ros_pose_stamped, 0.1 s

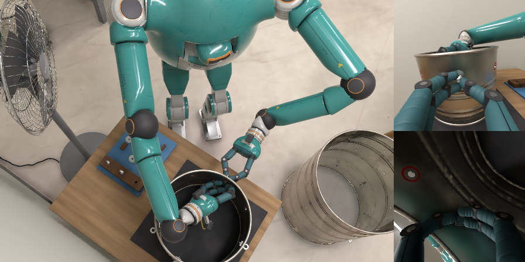R 552 -5 129, -50 75 -43, -34 -63 -70, 5, tips 0 -13 130, 12 6 129, -12 14 131. L 527 6 132, 74 -67 0, -67 -73 -15, 0, tips 0 6 145, 12 -10 146, -12 -3 144. Base. Camera 782 -178 1253, -35 9 -93, 15 99 4
right_pose: {position: {x: 0.5524, y: -0.0051, z: 0.1291}, orientation: {x: -0.844, y: 0.040, z: 0.318, w: 0.430}}
right_gripper: {position: 0.0054}
right_thumb: {thumb_x: 0.0000, thumb_y: -0.0125, thumb_z: 0.1300}
right_index: {index_x: 0.0115, index_y: 0.0056, index_z: 0.1286}
right_middle: {middle_x: -0.0115, middle_y: 0.0145, middle_z: 0.1309}
left_pose: {position: {x: 0.5267, y: 0.0056, z: 0.1316}, orientation: {x: 0.636, y: -0.305, z: 0.678, w: 0.205}}
left_gripper: {position: 0.0000}
left_thumb: {thumb_x: 0.0000, thumb_y: 0.0058, thumb_z: 0.1446}
left_index: {index_x: 0.0115, index_y: -0.0096, index_z: 0.1459}
left_middle: {middle_x: -0.0115, middle_y: -0.0032, middle_z: 0.1437}
base: {forward: 0.0000, left: 0.0000, turn_left: 0.000}

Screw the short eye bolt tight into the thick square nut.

right_pose: {position: {x: 0.5521, y: -0.0047, z: 0.1290}, orientation: {x: -0.844, y: 0.040, z: 0.318, w: 0.430}}
right_gripper: {position: 0.0000}
right_thumb: {thumb_x: 0.0000, thumb_y: -0.0067, thumb_z: 0.1261}
right_index: {index_x: 0.0115, index_y: 0.0052, index_z: 0.1282}
right_middle: {middle_x: -0.0115, middle_y: 0.0074, middle_z: 0.1278}
left_pose: {position: {x: 0.5276, y: 0.0047, z: 0.1331}, orientation: {x: 0.638, y: -0.302, z: 0.677, w: 0.208}}
left_gripper: {position: 0.0139}
left_thumb: {thumb_x: 0.0000, thumb_y: 0.0188, thumb_z: 0.1456}
left_index: {index_x: 0.0115, index_y: -0.0236, index_z: 0.1469}
left_middle: {middle_x: -0.0115, middle_y: -0.0162, middle_z: 0.1457}
base: {forward: 0.0000, left: 0.0001, turn_left: 0.000}
